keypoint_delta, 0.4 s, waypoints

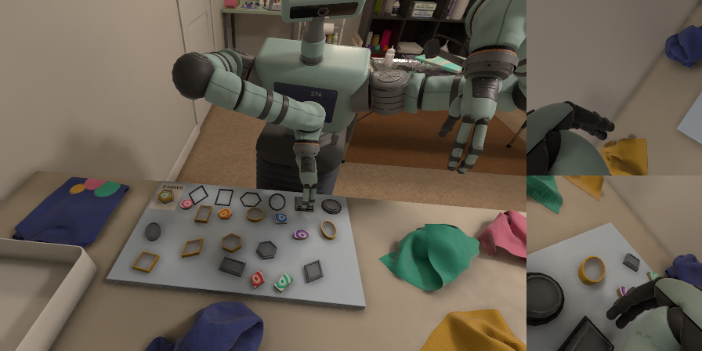R 127 512 499, 0 100 0, -7 0 -100, 51, tips 12 5 104, 18 68 105, 3 69 105. L 319 255 370, 0 100 0, 28 0 96, 81, tips 13 10 103, 18 -89 104, 3 -90 105. Base. Camera 560, 2 66 75, 100 -2 0

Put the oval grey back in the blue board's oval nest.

R500443500501501509500501492t501497500i500506500m500506500 L500500500500500500500500500 B500501500
